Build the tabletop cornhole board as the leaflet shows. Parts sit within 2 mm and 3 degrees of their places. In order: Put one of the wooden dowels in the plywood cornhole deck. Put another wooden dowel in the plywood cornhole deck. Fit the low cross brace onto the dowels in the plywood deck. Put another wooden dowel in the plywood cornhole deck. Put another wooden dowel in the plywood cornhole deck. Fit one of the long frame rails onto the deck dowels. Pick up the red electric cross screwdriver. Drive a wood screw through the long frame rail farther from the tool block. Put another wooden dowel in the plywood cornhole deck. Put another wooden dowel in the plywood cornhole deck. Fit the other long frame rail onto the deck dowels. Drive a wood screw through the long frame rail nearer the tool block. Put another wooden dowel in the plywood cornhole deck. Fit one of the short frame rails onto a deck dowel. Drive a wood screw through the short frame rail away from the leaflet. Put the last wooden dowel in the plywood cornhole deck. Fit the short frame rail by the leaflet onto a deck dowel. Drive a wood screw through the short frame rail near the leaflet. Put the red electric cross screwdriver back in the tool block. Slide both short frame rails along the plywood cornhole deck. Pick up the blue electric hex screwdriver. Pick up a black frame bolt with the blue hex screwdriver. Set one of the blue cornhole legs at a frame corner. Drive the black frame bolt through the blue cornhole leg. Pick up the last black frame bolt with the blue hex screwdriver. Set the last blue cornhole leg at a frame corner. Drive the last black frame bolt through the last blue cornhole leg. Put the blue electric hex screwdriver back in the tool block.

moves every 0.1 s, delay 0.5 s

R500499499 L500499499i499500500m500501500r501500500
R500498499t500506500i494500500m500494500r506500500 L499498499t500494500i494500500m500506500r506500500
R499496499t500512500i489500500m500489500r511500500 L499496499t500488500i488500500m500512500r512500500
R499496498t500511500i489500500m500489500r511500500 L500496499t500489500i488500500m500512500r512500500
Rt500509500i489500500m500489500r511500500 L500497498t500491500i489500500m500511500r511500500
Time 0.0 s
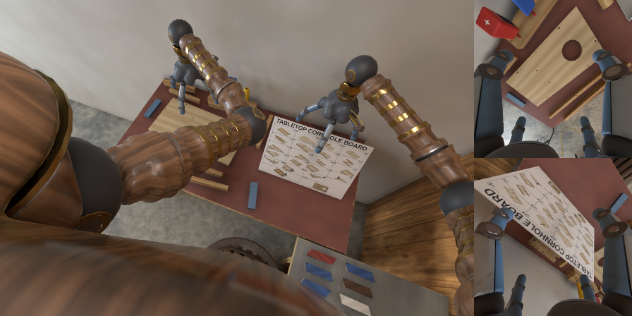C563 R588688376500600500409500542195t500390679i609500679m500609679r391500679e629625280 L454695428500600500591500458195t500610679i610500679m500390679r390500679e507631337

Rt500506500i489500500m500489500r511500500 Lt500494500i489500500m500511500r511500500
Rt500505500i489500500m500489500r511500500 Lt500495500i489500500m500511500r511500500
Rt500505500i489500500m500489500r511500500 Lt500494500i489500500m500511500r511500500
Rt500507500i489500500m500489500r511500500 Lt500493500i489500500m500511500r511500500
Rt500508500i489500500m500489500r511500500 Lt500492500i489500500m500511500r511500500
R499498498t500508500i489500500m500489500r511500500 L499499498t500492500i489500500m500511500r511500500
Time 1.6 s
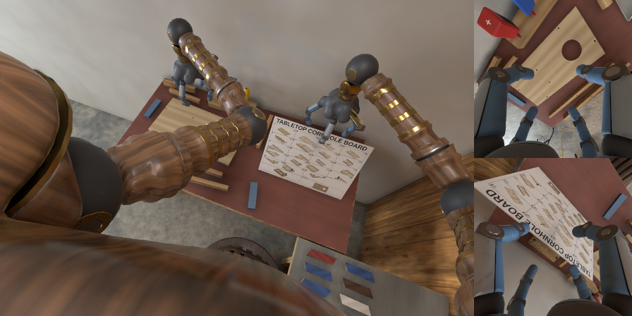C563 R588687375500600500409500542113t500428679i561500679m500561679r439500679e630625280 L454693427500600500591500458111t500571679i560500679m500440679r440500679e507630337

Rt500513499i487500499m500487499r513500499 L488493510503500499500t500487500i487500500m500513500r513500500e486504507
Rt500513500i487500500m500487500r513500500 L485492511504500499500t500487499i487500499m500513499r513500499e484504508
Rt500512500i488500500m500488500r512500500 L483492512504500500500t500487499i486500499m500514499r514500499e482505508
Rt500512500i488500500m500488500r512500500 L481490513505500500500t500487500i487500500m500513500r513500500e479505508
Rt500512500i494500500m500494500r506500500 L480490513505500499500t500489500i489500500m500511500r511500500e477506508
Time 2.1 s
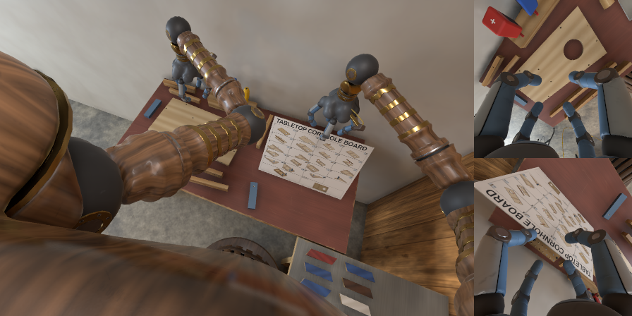C563 R588687376500600500409500542075t500447679i542500679m500542679r458500679e629625280 L452692430500600502591501458073t500551679i541500679m500459679r459500679e504631339

Rt500512500i494500500m500494500r506500500 L479490513505501499500t500488501i494500500m500506500r506500500e474508508
Rt500512500i496500500m500496500r504500500 L479491512505502499500t500488500i496500499m500504499r504500499e473509507
Rt500503498i492500497m500492497r508500497 L479491511505502499500t500497498i493500497m500507497r507500497e472508505
Rt500510494i481500490m500481490r519500490 L478493510505502499500t500491494i483500491m500517491r517500491e471508504
Rt500501500i499500499m500499499r501500499 L479494508504502499500t500498499i499500499m500501499r501500499e470509503
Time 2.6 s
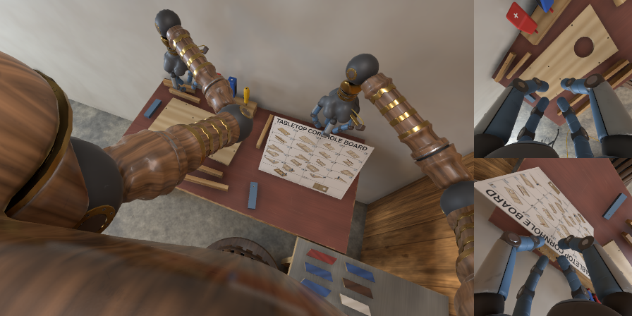C563 R588687375500600500409500542037t500467679i524500679m500524679r476500679e630625280 L443687437500600509591503459033t500531679i522500680m500478679r478500679e494635343

Rt500507499i494500497m500494497r506500497 L481497505503503499500t500492498i494500496m500506496r506500496e469510501
Rt500510496i487501492m500487492r513501492 L482499503503503499500t500489495i486499491m500515490r514499491e469510500
Rt500514492i481500488m500481488r519500488 L483501501502503498500t500486492i481499487m500520487r519499487e470510498
Rt500496503i508501504m500508504r492501504 L485504497501504498500t500492495i487499492m500514491r513499492e470510497
L486506495501504498500t500498499i496499498m500505497r504499498e471510495
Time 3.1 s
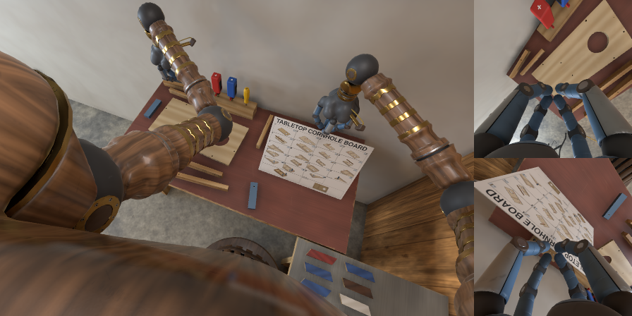C563 R588687375500600500409500542010t500482675i511499675m500511675r489499675e630625280 L431683445502599517590505456008t500517676i510501676m500489676r490501676e478640345

Rt500495503i509501504r491501504 L488509493500504497500t500504502i504500502m500497502r496500502e472509493
Ri505500502r495500502 L491511490499504496500m501497502r496500502e473509492
Ri502500501r498500501 L493513488499504496500m501498501e475509491
L494514487499504497500t500499499i499500499m501502498r501500499e477508490
L496514486498504496500t500495497i492499496m500508495r508499496e479507490
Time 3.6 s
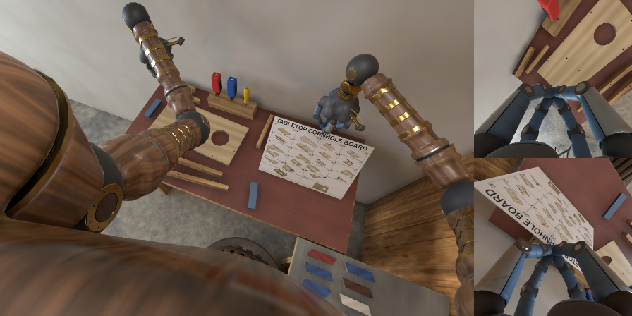C563 R588687375500600500409500542009t500485677i512499675m500513676r488499675e630625280 L422684446506598519587504450004t500513675i509501675m500490675r491501675e461646343

L498516484497504496500t500492496i489499493m500512493r511499493e481507491
L500516483497504496500t500492496i488499493m500513493r512499493e483507490
L501515483497503495500t500498499i497499498m500504498r503499498e485506490
L501514484497503495500t500503502i503500502m500497502r497500502e487505491
L501513485498503496500e489504492
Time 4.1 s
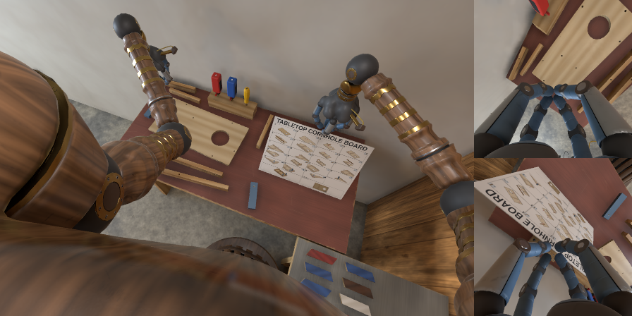C563 R588687376500600500409500542018t500481679i519500679m500519679r481500679e630625280 L418692441513598515583498444009t500516677i512501676m501488676r488501676e448652337

L502511486498502497500e491503493
L503510486497502497500t500499499i498499499m500502498r502500499e492502494
L503508488498502497500t500501501i505499502m500496502r495500502e493502496
L502506491499501498500t500499500i500499500m499501500r500499500e495501497
L501504493499500498500t500496498i495499497m499506497r505499497e497500499
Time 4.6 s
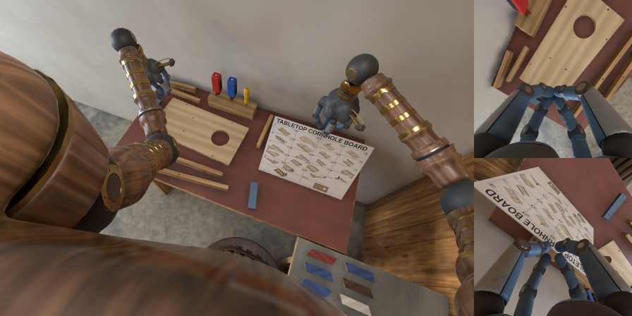C563 R588687376500600500409500542018t500481679i519500679m500519679r481500679e630625280 L418701433521597508578488439008t500515677i512501676m501488676r488501676e440656331

L502501495t500493496i489500494m500511494r510499494e498499501
Lt500495498i492500496m500508496r508500496
L500499498t500501501i500499500m500501500r500500501
Lt500502501i502499501m500499501r498499501
Lt500503502i506499503m500495503r494499503
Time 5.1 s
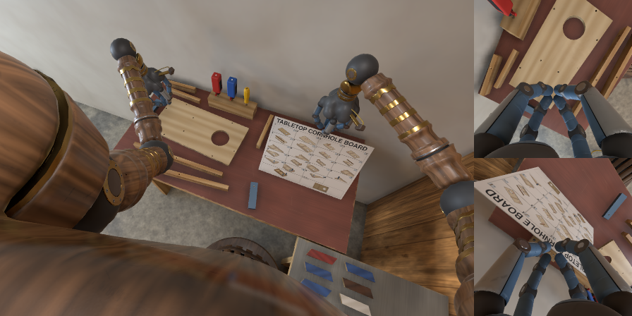C563 R588687376500600500409500542018t500481679i519500679m500519679r481500679e630625280 L419707427526597504576482437010t500516677i514500677m500486677r486500677e436658327

hold
hold
L501498499r499500501
L502497498m500499500
hold
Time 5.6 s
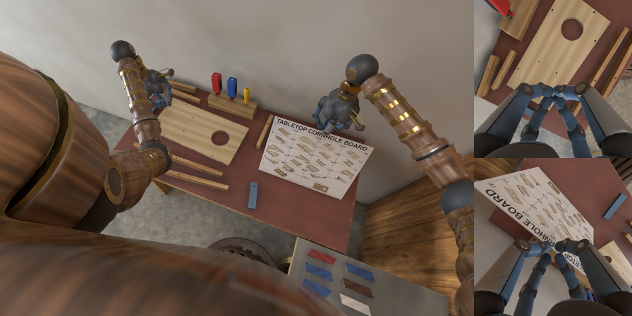C563 R588687376500600500409500542018t500481679i519500679m500519679r481500679e630625280 L419707426527596504576481437009t500515677i513500677m500487677r487500677e436658327

hold
L500499499
hold
hold
L502497500500501500500
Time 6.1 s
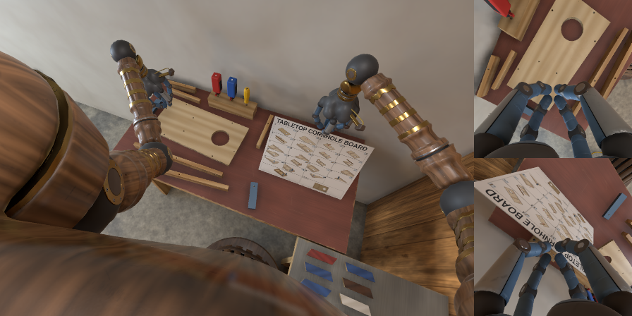C563 R588687376500600500409500542018t500481679i519500679m500519679r481500679e630625280 L420707426527596504576481437013t500517679i517500679m500484679r483500679e436658327

L504494504501502500500
L507491508502502500500
L510488512502502500500e496494509
L513484515503503501500e494492511
L515480518504504501500e495491513
L518477520504505500500e495489515
L520476522504505500500e493487517
